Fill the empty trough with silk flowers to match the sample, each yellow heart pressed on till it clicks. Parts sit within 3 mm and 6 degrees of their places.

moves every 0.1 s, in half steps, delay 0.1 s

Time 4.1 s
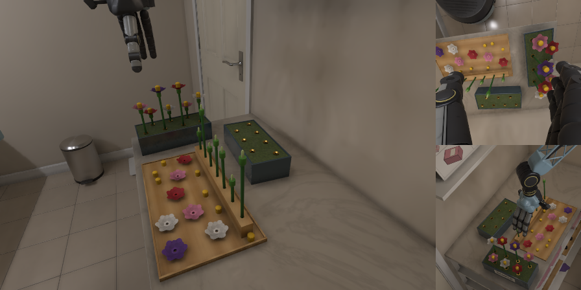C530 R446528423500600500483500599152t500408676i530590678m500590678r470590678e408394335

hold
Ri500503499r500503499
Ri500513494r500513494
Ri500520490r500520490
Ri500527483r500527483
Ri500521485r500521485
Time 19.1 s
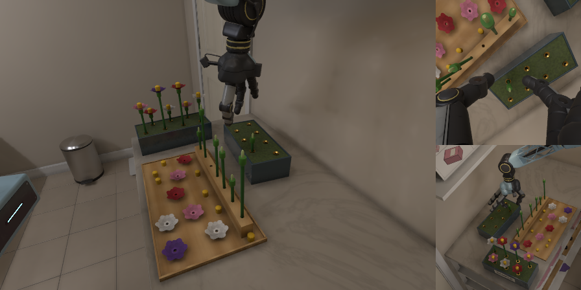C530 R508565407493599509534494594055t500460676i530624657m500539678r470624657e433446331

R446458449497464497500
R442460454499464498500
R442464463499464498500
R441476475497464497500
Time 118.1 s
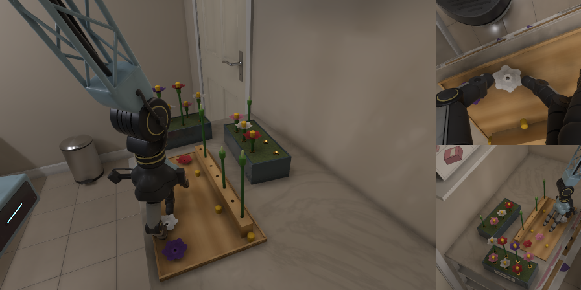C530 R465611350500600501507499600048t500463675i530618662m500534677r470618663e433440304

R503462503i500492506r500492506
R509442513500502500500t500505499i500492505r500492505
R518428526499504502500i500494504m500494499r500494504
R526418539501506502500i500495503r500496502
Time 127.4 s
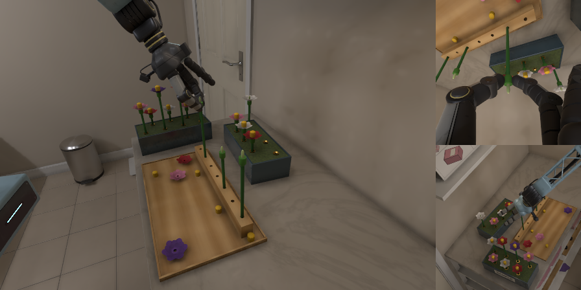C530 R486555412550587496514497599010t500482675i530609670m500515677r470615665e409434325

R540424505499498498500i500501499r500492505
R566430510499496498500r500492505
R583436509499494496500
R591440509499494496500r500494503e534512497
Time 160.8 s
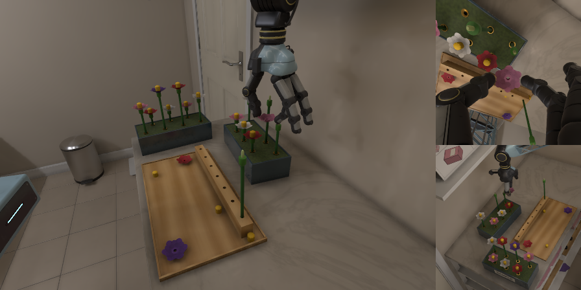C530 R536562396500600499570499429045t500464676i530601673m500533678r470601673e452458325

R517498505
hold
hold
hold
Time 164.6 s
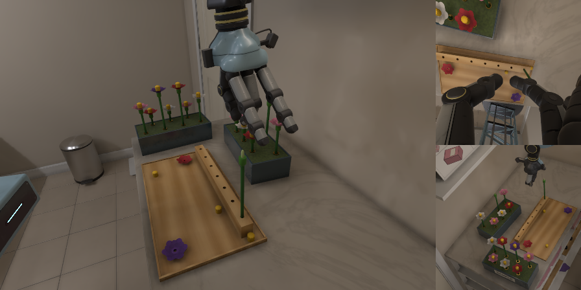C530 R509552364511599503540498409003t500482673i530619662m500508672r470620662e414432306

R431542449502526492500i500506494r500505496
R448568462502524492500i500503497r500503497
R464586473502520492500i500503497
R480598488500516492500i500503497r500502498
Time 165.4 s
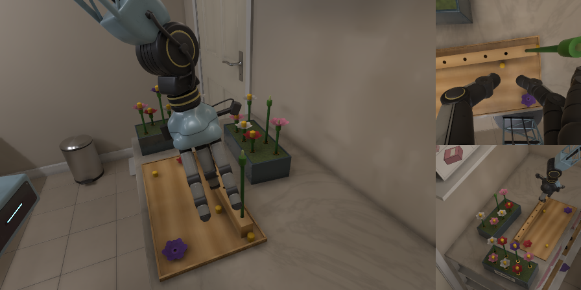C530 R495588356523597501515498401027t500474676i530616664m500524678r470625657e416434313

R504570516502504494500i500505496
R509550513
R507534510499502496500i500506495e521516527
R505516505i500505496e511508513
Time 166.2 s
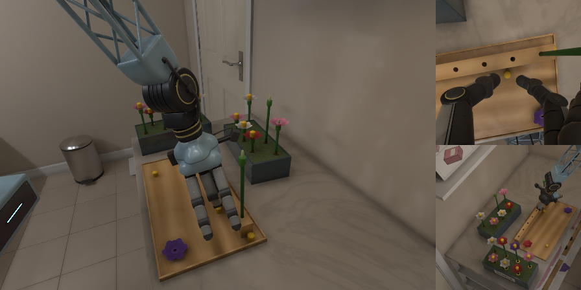C530 R497600360526597501513497401027t500474676i530624657m500524678r470625657e424439322

R502510499500494500500
R502524499500492500500
R502534499500494500500
R500538500
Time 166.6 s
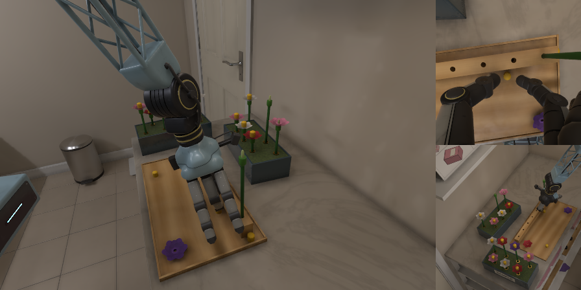C530 R497605359526597502517497402027t500474676i530624657m500524678r470625657e427441324

R498534499
R500526500t500501500m500499500
R500514500t500505500m500495500
R500506500t500508500m500492500
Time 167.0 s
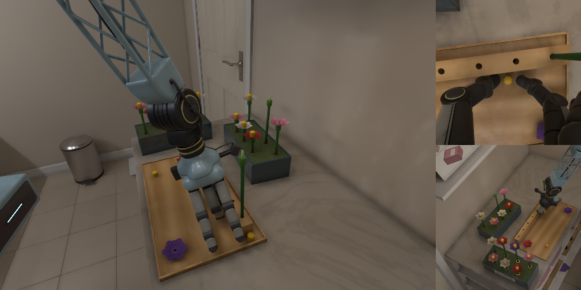C530 R497611360526597502517497402025t500475676i530624657m500523678r470625657e430443328

Rt500501500m500499500
Rt500504499i500498502m500494498r500497503
Rt500502500i500501500m500498500r500499500
Rt500504501m500497501
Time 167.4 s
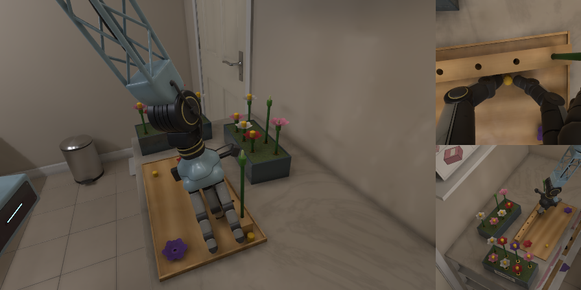C530 R497611360526597502517497402014t500479675i530624657m500517677r470624658e430444328

Rt500504501m500497501r500501499
Rt500501499i500499500m500497499r500503497
Rt500504497i500497503m500492496r500501499
Rt500508496i500493505m500487494r500496503
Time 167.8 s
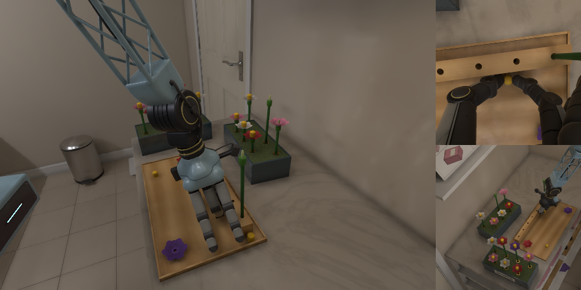C530 R497611360526597502517497402012t500480676i530621660m500516678r470620661e430444328

Ri500492506r500493505
Rt500509497i500492506m500488495r500493505
Ri500492505r500496503
R500498500i500492505
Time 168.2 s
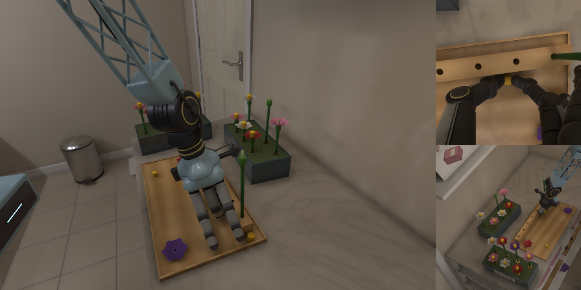C530 R497611360526597502517497402010t500481675i530612667m500515677r470607671e430444328

R499486498i500492505r500501499
R499472498i500492505
R493466494i500492505
R486466490500498500500
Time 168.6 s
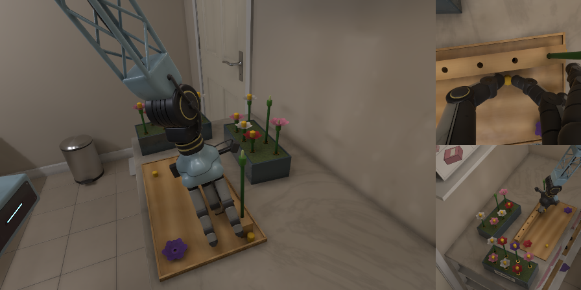C530 R496606359526596502517497402010t500481675i530602673m500515677r470604673e427441325

R476460481501494498500
R470450473501492498500
R472434467501486498500e435462442
R481424465501478498500e426462437
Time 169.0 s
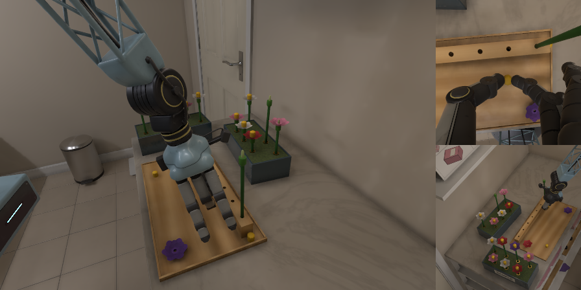C530 R491595354528596504524497403010t500481675i530599675m500515677r470603673e415434315

R497418472501474498500e432468445
R516418486500474500500e449478454
R526418495499474502500
R529410500499472502500
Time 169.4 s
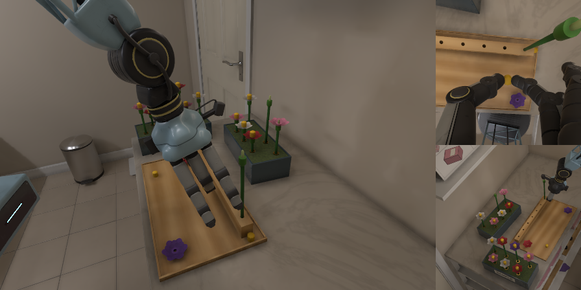C530 R493577350527596510542497409010t500481675i530599675m500515677r470603673e403428305

R527404508499468502500
R526410518499466502500
R529430529500466500500
R539454540502464501500
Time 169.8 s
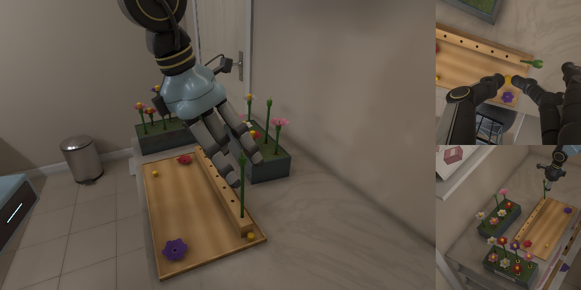C530 R499559354524596515563497422010t500481675i530599675m500515677r470603673e397427301

R549478547499464502500
R558494552499464502500
R559502554500464500500
R557506554501464498500
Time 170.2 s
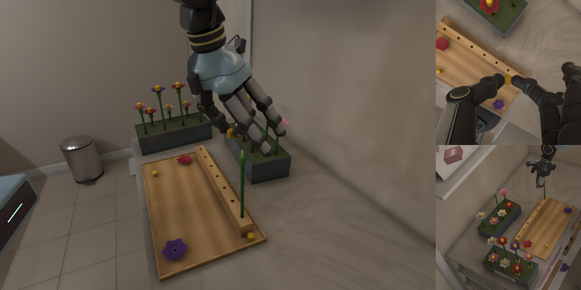C530 R510556365517596521582497442010t500481675i530599675m500515677r470603673e410430302

R557510554500464500500
R557512554502464501500
R557512554502464501500
R556510553501464498500
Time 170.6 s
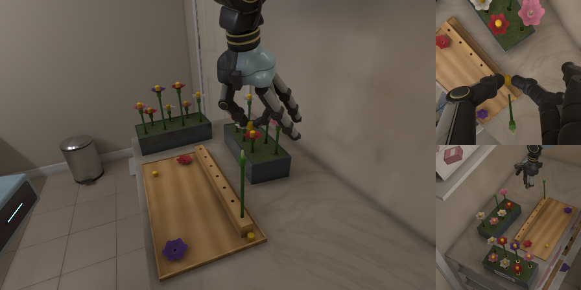C530 R522558376511596524594498467010t500481675i530599675m500515677r470603673e428438305

R554508553501464498500
R552508552500464500500
R552506550500464500500
R550506552501464498500
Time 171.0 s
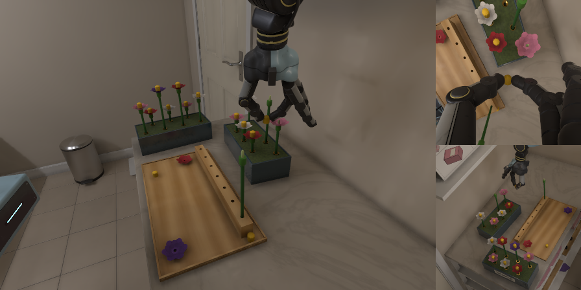C530 R534560388503597526600498494010t500481675i530599675m500515677r470603673e444448308

R546506549502468499500
R540506543500472500500
R532508532500478500500
R522506525501484498500
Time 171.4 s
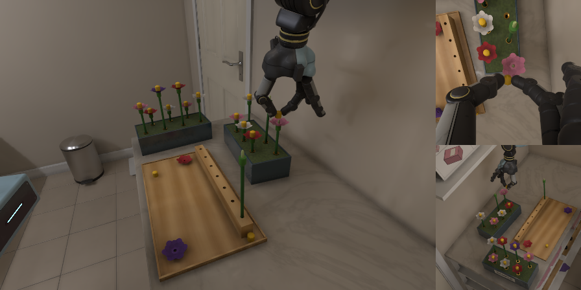C530 R543561397497597526599498516010t500481675i530599675m500515677r470603673e456459313

R513502512501490498500
R505500505
hold
R500500500
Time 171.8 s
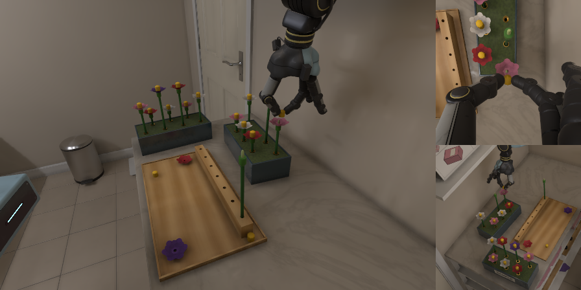C530 R544562399497597526598498521010t500481675i530599675m500515677r470603673e459461314

hold
R499504504
R494510513e506506500
R493514517e506508502
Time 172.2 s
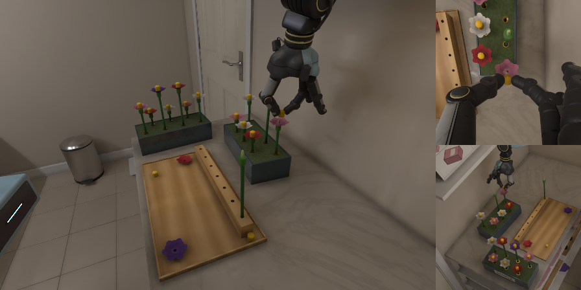C530 R544563400497597526598497520010t500481675i530599675m500515677r470603673e459462314

R495514509
R498510501
R500508500
R500510500t500505499m500493498r500503498
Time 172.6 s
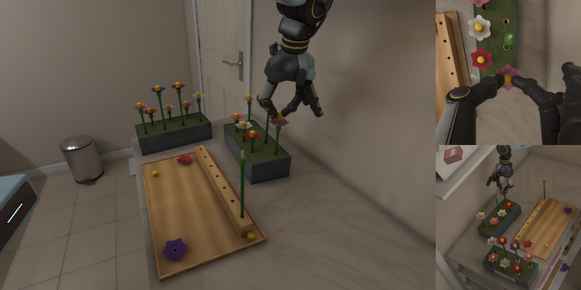C530 R544565401497597526598497520010t500481675i530599675m500515677r470603673e460463315

R500512500t500501500m500499500r500501500
R501508498t500500499m500499500
R501504498t500500499m500499499
Rm500499499r500500501
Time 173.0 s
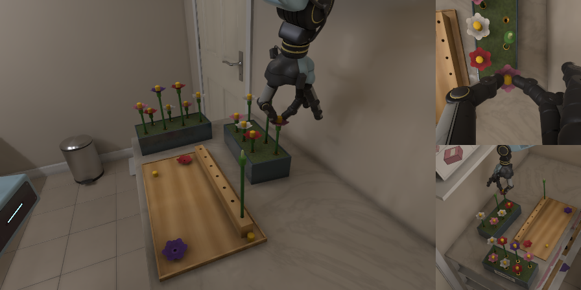C530 R544567401497597526598498520013t500480675i530599675m500516678r470603673e460463315

Rt500501500r500498501
Ri500503498r500502499
Rt500500501i500526482m500500501r500516489
Rt500503499i500523484m500495498r500522484
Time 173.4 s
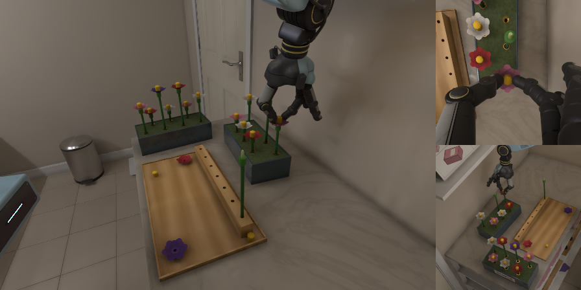C530 R544567401497597526598497520014t500480676i530607671m500517678r470606672e460463315

Rt500502499i500506496m500496499r500507495
Rt500500499i500485510m500499500r500490507
Rt500499500i500481512m500501500r500489508
Rt500499500i500487508m500502500r500490507
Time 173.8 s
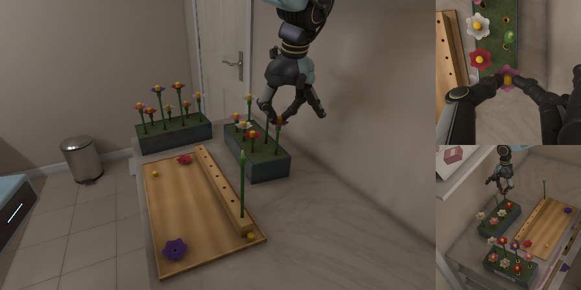C530 R544567401497597526598497520014t500479675i530606671m500516678r470607671e460463315

Rt500498500
Rm500502500
Rt500497500i500507496m500503500r500506496
Ri500515490m500503500r500512492
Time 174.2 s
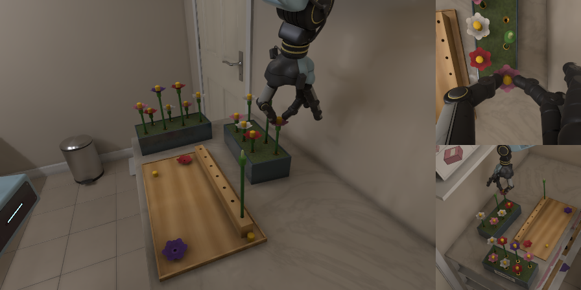C530 R544567401497597526598497520018t500478675i530602673m500519678r470603673e460463315

R500494500i500516490m500503500r500512492
R500478500i500514490r500511492
R499470496t500502500i500512491m500498500r500513489
R502476486t500504500m500496500
